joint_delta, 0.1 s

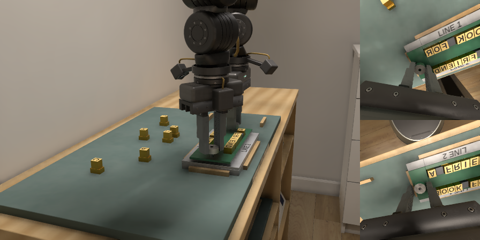R joints 111 0 -129 116 -46 4 -159, 411 -60 61, -1 0 -100, 0 100 0, 31. L joints 102 14 -116 124 -65 -2 163, 399 118 65, 0 0 -100, -56 -83 0, 23. Torso joints 741. Base. Camera 165 732 307, 42 -86 -28, -90 -43 -3

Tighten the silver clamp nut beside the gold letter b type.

R500499500500500498499469 L498500499500500497500477 B500500500
